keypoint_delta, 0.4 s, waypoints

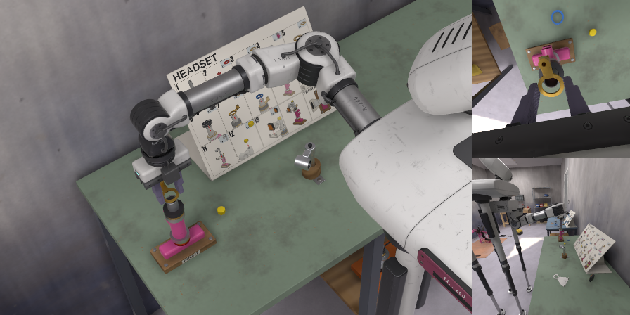R -249 1181 959, 0 100 0, 83 0 56, 37. Base. Camera 1398, -7 75 66, 100 9 0

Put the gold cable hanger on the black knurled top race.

R501504500529501521469501480 B500500500
